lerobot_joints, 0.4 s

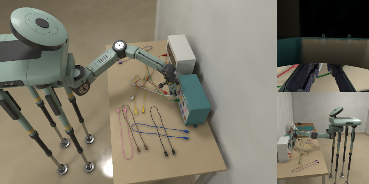R joints -41 104 94 87 -94 -77 -48, 853 -30 61, 25 0 -97, 1 -100 0, 12. Torso joints 607. Base. Camera 477 -896 1175, 9 63 -77, 99 -14 0
{"j1.pos": -40.6, "j2.pos": 104.4, "j3.pos": 94.4, "j4.pos": 86.7, "j5.pos": -94.0, "j6.pos": -76.7, "j7.pos": -47.5, "grip.pos": 10, "t1.pos": 607.0, "forward.pos": 0.0, "left.pos": 0.0, "turn_left.pos": 0.0}

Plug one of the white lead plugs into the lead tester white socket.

{"j1.pos": -40.5, "j2.pos": 104.3, "j3.pos": 94.4, "j4.pos": 86.5, "j5.pos": -94.3, "j6.pos": -77.1, "j7.pos": -47.3, "grip.pos": 22, "t1.pos": 607.0, "forward.pos": -0.2, "left.pos": 0.0, "turn_left.pos": 0.0}
